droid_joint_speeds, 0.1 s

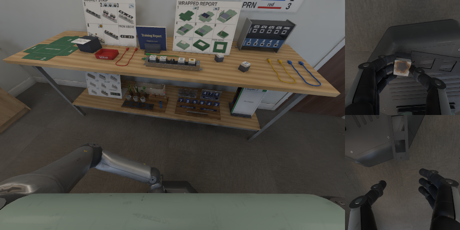R joints 31 73 -124 127 2 -51 113, 75 -306 377, 0 0 -100, 96 -27 0, 73, tips 0 -46 145, 23 45 146, 0 45 147, -23 45 147. L joints 41 21 -117 102 -50 -52 -119, 171 73 301, -1 0 -100, -19 -98 0, 30, tips 0 23 144, 23 -23 146, 0 -24 146, -23 -19 146. Torso joints 461. Base. Head 0 52. Camera 127 -1 1180, 61 0 -79, 0 -100 0

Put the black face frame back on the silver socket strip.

[0.00, 0.00, 0.00, 0.00, 0.00, 0.00, 0.00, 0.41, 0.000, 0.000, 0.000, 0.000, 0.000, 0.000, 0.000, 0.000, 0.000, 0.000, 0.000, 0.000, 0.00, 0.00, 0.00, 0.00, 0.00, 0.00, 0.00, 0.88, 0.000, 0.000, 0.000, 0.000, 0.000, 0.000, 0.000, 0.000, 0.000, 0.000, 0.000, 0.000, 0.000, 0.000, 0.000, 0.00, 0.00, 0.00]
